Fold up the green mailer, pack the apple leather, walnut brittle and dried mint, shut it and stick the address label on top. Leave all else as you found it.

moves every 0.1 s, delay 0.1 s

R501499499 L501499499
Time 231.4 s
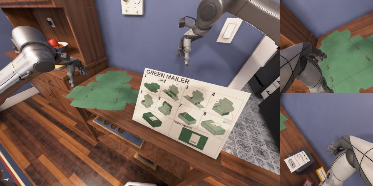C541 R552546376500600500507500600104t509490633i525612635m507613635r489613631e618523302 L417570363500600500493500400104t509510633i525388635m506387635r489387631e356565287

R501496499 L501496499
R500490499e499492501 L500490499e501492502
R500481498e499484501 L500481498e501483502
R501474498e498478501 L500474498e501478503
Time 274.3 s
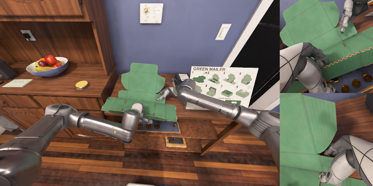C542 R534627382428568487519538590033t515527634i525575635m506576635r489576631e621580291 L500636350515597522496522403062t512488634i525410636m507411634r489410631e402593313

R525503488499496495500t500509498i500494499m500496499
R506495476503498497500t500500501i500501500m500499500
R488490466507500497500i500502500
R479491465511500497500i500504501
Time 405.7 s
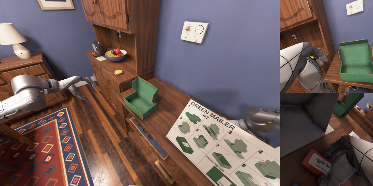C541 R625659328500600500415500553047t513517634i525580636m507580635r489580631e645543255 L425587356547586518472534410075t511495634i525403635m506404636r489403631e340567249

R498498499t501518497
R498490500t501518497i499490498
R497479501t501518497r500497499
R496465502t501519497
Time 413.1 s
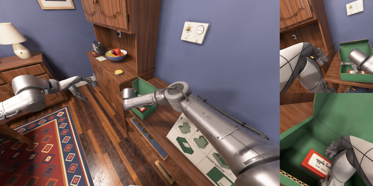C541 R495658393500600500574500567071t511507634i525594636m507595636r488595631e537568322 L426587356547586518472534410075t511495634i525403635m506404636r489403631e341567249

R496454495
R493443490e512464507
R489447482e506466506
R483454472e505470503
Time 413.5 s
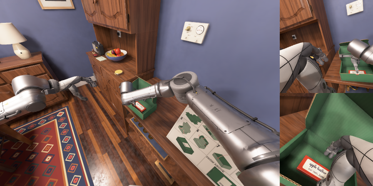C541 R493644391500600501574500567071t511507634i525594636m507595636r488595631e541558324 L426587356547586518472534410075t511495634i525403635m506404636r489403631e341567249

R480462463t500498500i500503500m500502500r500502500e504477502
R486465457e509478501 Le504509515
R496463457e517475501
R510462460e529472500
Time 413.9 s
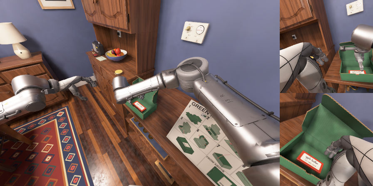C541 R488625375500600501574499567075t511505634i525597636m507596636r488597631e544544325 L426587356548586518472534410075t511495634i525403635m506404636r489403631e342567249

R522462464
R529461468498501499500
R532462471
R536464478498502499500
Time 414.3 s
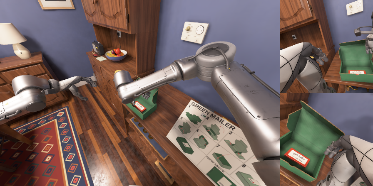C541 R497609362500600501575500566075t511505634i525597636m507596636r488597631e556531324 L426587356547586518472534410075t511495634i525403635m506404636r489403631e341567249

R540466486498502498500
R545470496498502498500e547479486
R548474505498502499500
R549479515498503499500
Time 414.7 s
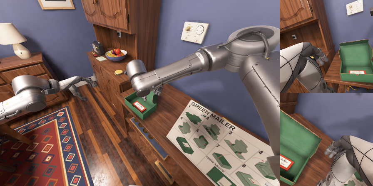C541 R515595358500600500576500565075t511505634i525597636m507596636r488597631e572520320 L426587356547586518472534410075t511495634i525403635m506404636r489403631e341567249

R548483521
R547487526499502498500
R547489528499502499500
R547490528499502499500e529502487
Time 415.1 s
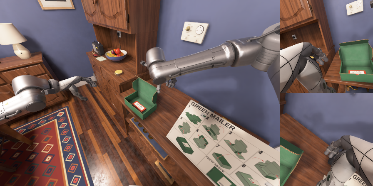C541 R535589368502600498578500562075t511505634i525597636m507596636r488597631e588516313 L425587356547586518472534410075t511495634i525403635m506404636r489403631e341567249

R547490526500502499500
R549491522501503499500
R552495518500503499500
R554499512500502499500
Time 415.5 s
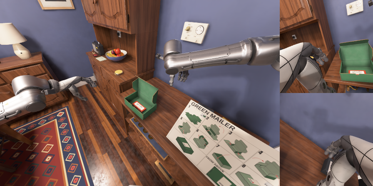C541 R556585378502600496580501560075t511505634i525597636m507596636r488597631e599516308 L425588356547586518472534410075t511495634i525403635m506404636r489403631e341567249

R554504506500502499500e528510484
R554509497500502499500e528510482
R553511490500502499500e529512480
R551515484500502499500e530514478
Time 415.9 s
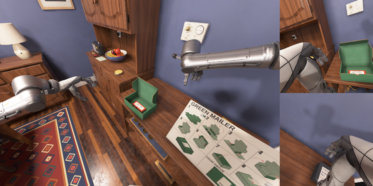C541 R579587380503600495582500558075t511505634i525597636m507596636r488597631e611517300 L425587356547586518472534410075t511495634i525403635m506404636r489403631e341567249

R549518480500502499500e529514477
R548519478500502499500e527514476
R548520476499503500500
R547519476
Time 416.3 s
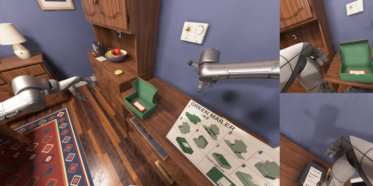C541 R600594372504600495583500555075t511505634i525597636m507596636r488597631e624520288 L425588356547586518472534410075t511495634i525403635m506404636r489403631e341567249

R547519476499502499500
R547520476500502499500
R547520476500502499500e515509478
R547520476499502499500
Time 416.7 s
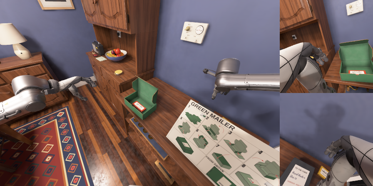C541 R620603363504600494585500553075t511505634i525597636m507596636r488597631e634524275 L425587356547586518472534410075t511495634i525403635m506404636r489403631e341567249

R547519476499502499500
R546522476499503500500
R545525476
R540532477500502499500
